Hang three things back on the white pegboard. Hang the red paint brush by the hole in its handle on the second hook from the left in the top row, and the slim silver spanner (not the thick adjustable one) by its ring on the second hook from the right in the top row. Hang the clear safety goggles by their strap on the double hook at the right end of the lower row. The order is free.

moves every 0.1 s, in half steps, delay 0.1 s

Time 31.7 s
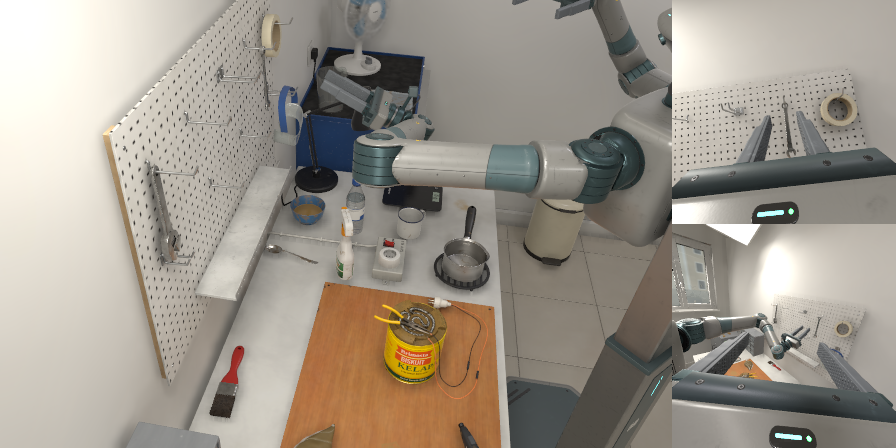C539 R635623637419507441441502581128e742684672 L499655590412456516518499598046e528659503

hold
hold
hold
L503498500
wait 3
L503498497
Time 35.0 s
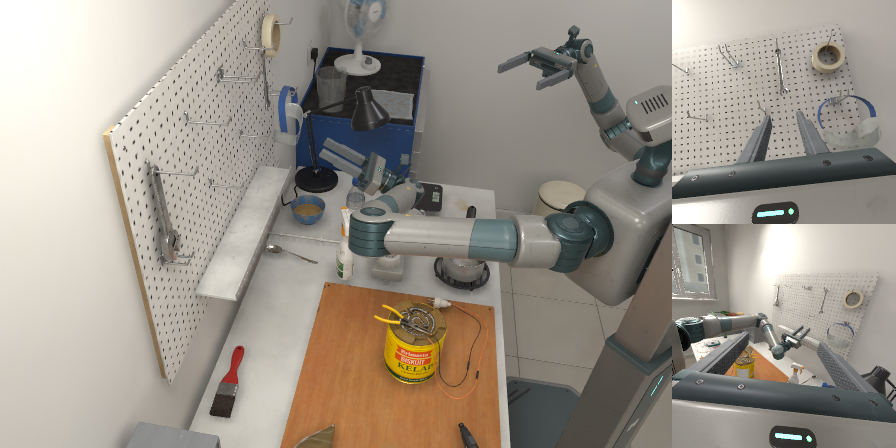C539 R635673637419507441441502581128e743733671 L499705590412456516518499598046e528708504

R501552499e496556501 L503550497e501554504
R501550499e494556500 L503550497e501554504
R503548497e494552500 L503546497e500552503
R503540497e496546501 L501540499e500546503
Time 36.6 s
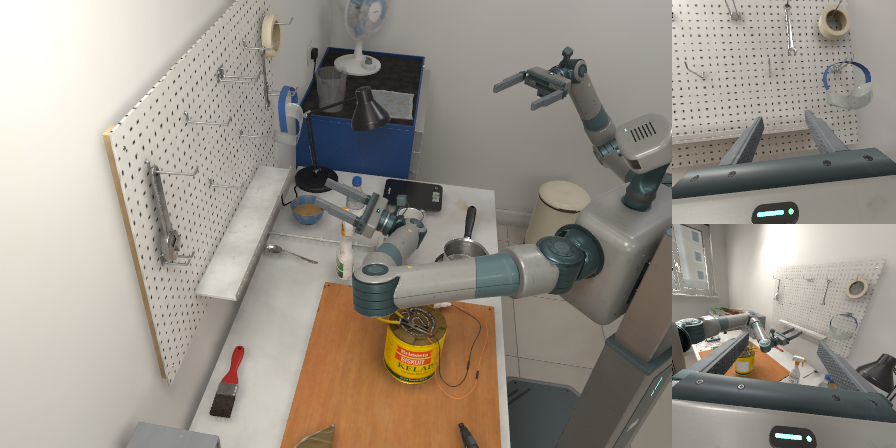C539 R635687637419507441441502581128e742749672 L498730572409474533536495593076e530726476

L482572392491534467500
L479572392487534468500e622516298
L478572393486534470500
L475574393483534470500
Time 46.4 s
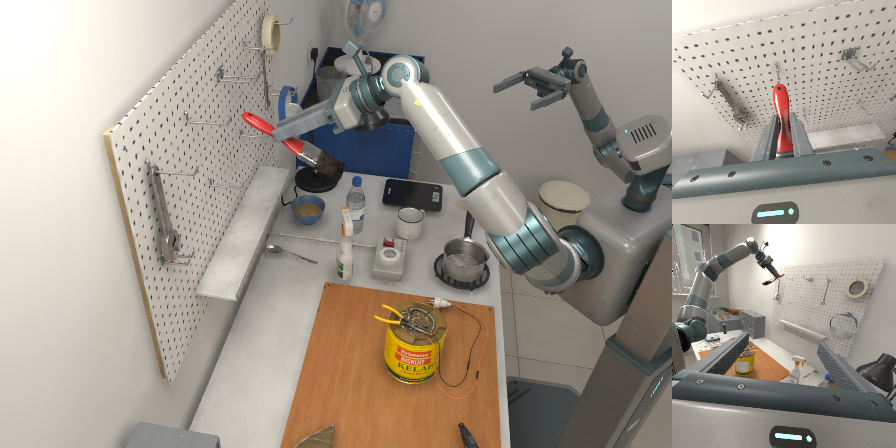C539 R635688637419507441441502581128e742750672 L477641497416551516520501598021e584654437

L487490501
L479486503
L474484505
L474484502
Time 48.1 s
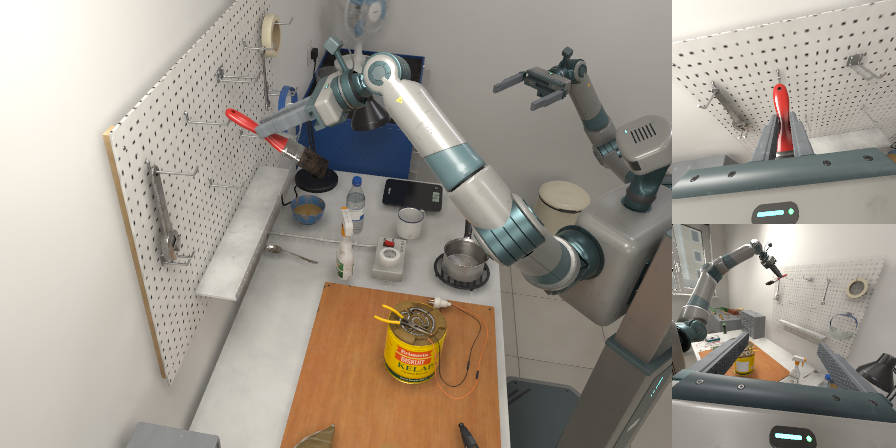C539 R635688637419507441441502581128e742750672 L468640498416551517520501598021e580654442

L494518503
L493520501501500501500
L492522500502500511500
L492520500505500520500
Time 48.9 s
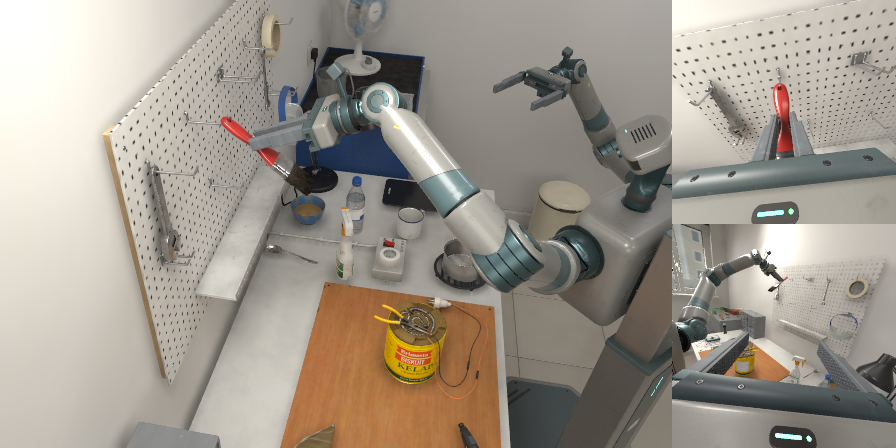C539 R635688637419507441441502581128e742750672 L465647498409537518520501598021e579662433

L489514502506502533500
L489514502507502534500
L489512502507500534500
L489512502507500534500
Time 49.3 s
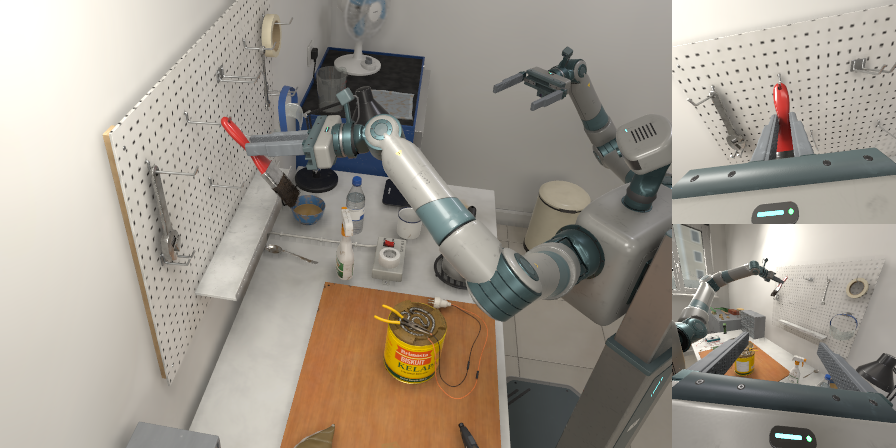C539 R635688637419507441441502581128e742750672 L462650499404518519520502598021e577672426

L487510504506498533500
L486510502506500533500
L486508502506500533500
L486508502506500533500
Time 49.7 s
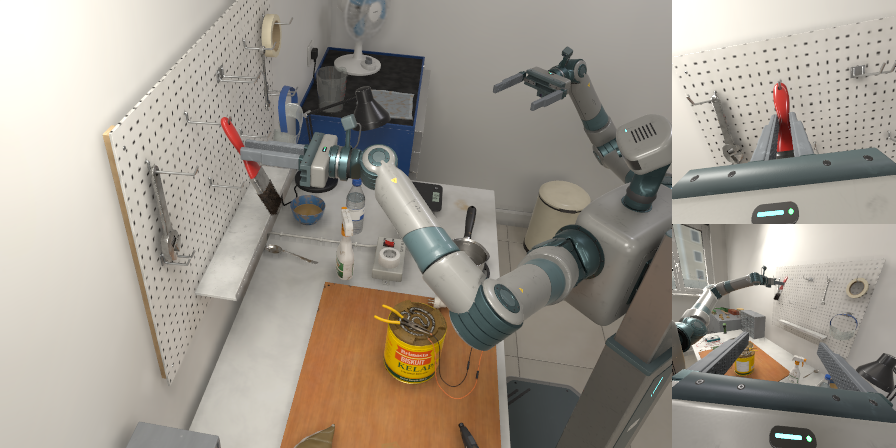C539 R635688637419507441441502581128e742749672 L459652499402497519519502598021e571686422

L486506502507498534500
L486506502507498534500
L484504504507498534500
L484504504506500533500
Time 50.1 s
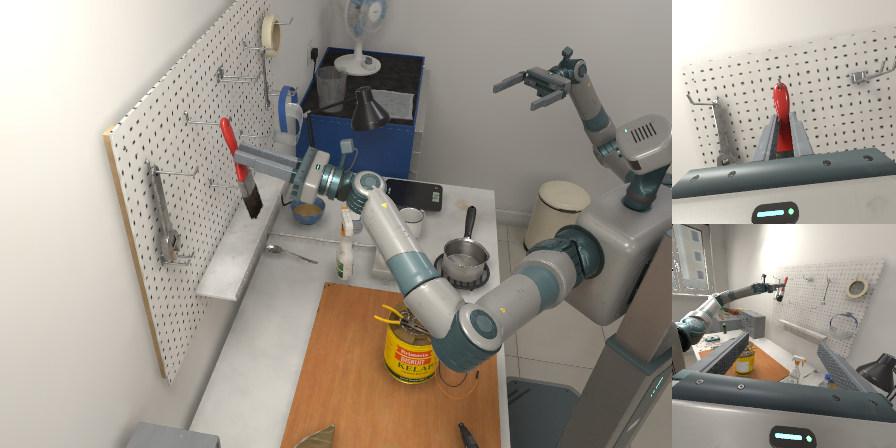C539 R635688637419507441441502581128e742749672 L456654500405476519519502598021e565701421

L481502503506500530500
L480502505503500524500
L474500505
L470500506
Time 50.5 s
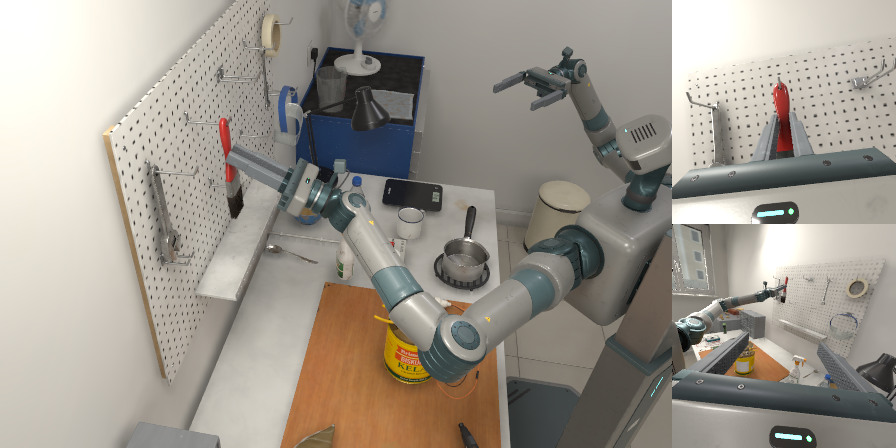C539 R635688637419507441441502581128e742749672 L452655501411458518519502598021e560710423

L479500503
L490500501
hold
hold
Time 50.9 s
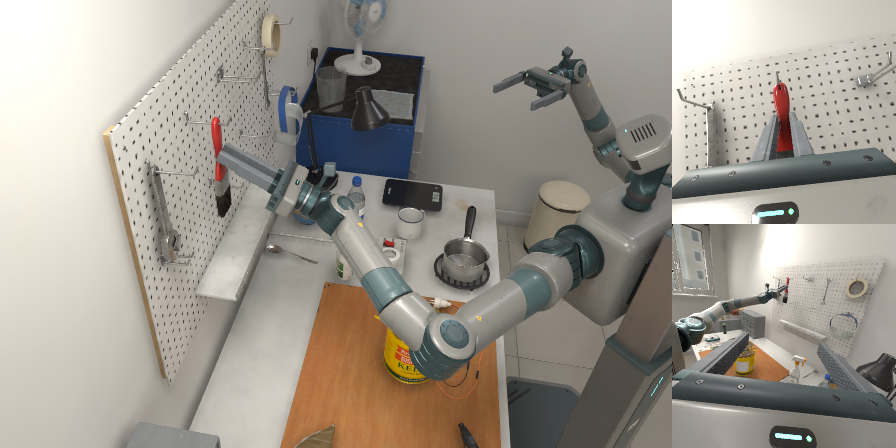C539 R635688637419507441441502581128e742750672 L448655502412456518519503598020e557712426

hold
hold
L503500497501500501536
hold
hold
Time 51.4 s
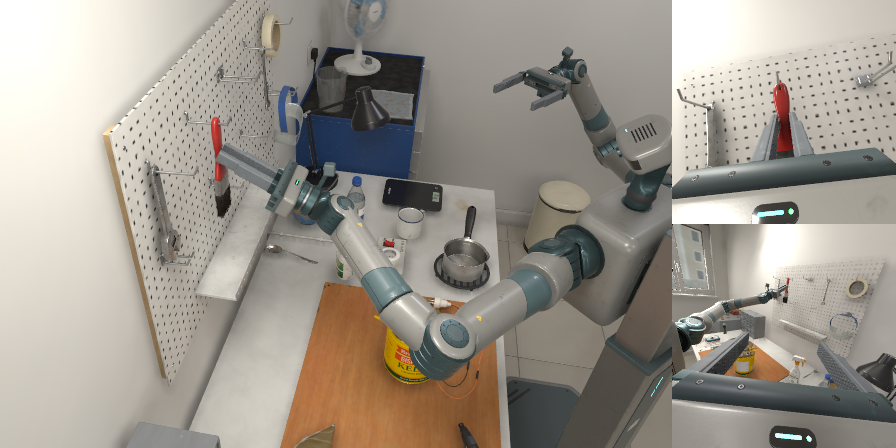C539 R635688637419507441441502581128e742750672 L448655502412456518519503598025e557712426

hold
L513494499
L526496498499500499500
L544496495
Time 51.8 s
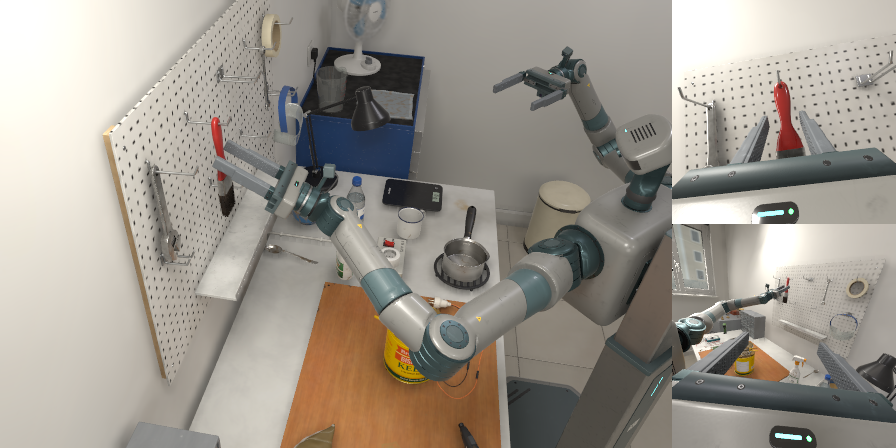C539 R635688637419507441441502581128e742749672 L448655502412455518519502598056e558712426

L561496490
L578496485e541484465
L594496481e553482457
L610496481e563482450
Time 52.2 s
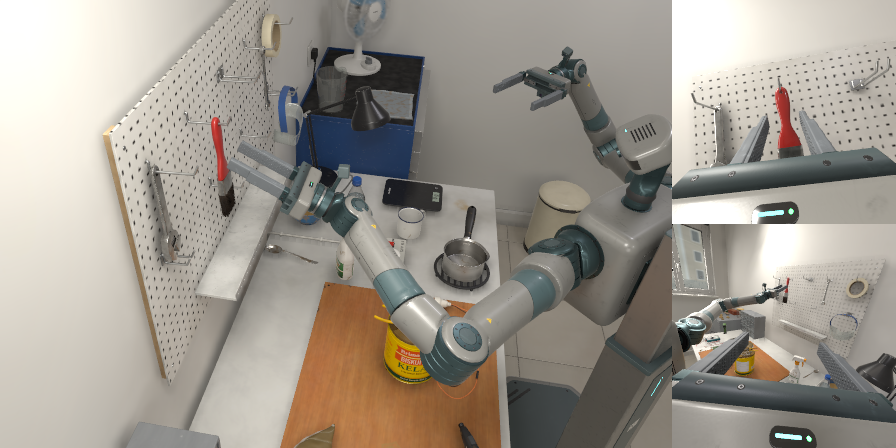C539 R635688637419507441441502581128e742750672 L457655500412456518518503598056e563709421

L621496478
L626498477
L627498476
L617498479
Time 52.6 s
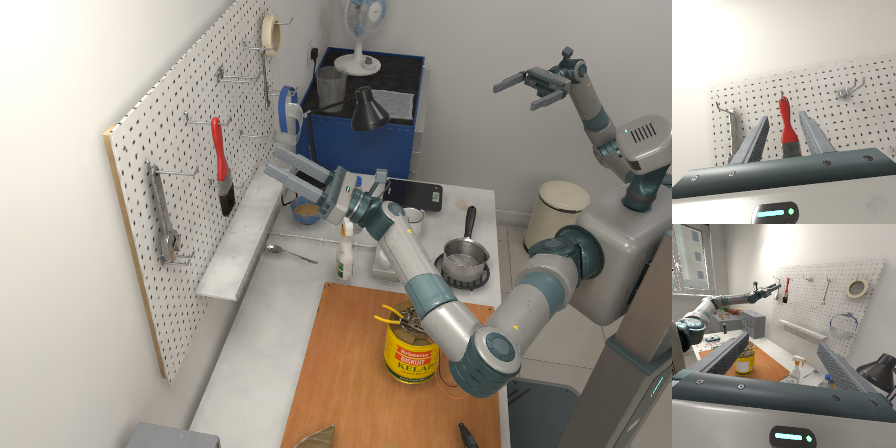C539 R635688637419507441441502581128e742750672 L476655497412456518519503598056e575705412

L596496483
L566496489
L536496494
hold
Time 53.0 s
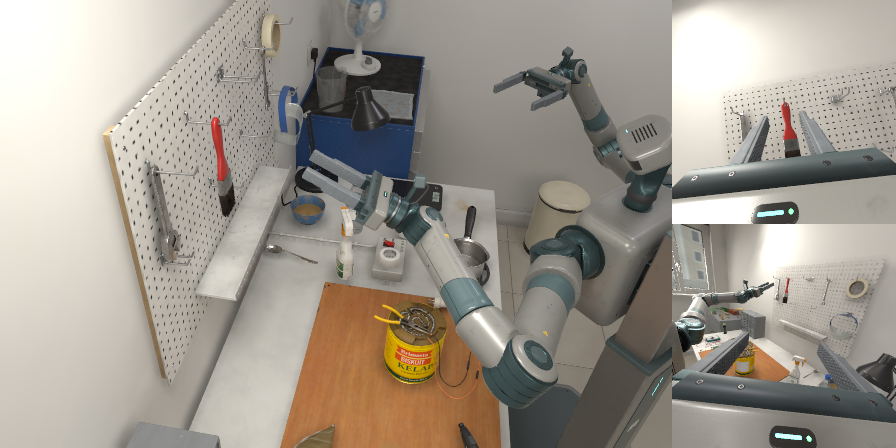C539 R635688637419507441441502581128e742750672 L493655494412456518519503598056e587702406

hold
hold
L504498499
hold
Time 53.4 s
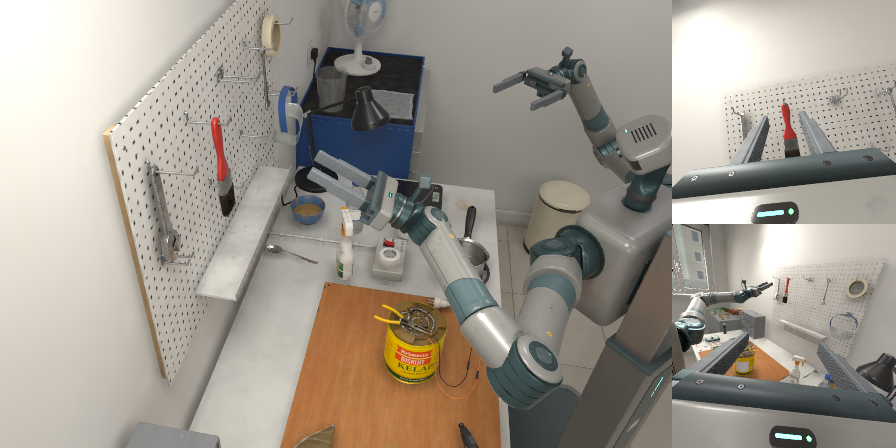C539 R635688637419507441441502581128e742750672 L495655493412456518519503598056e588702405

hold
hold
hold
hold
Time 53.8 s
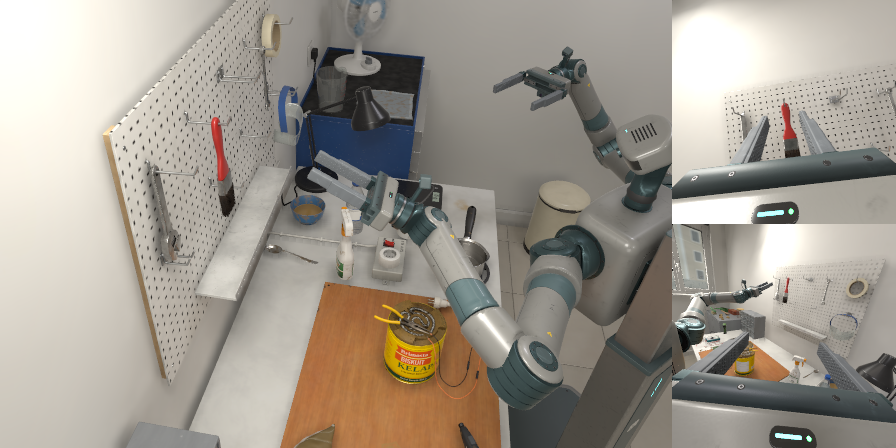C539 R635688637419507441441502581128e742750672 L495655493412456518519503598056e588702405

hold
hold
hold
hold
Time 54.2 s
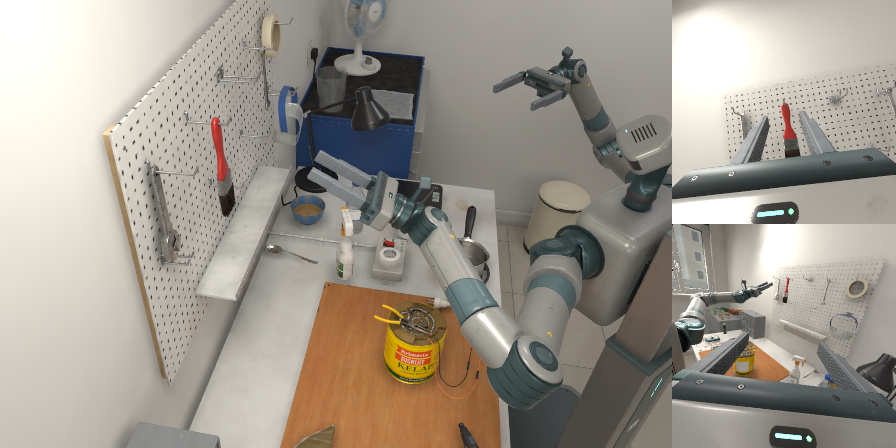C539 R635688637419507441441502581128e742750672 L495655493412456518519503598056e588702405

done
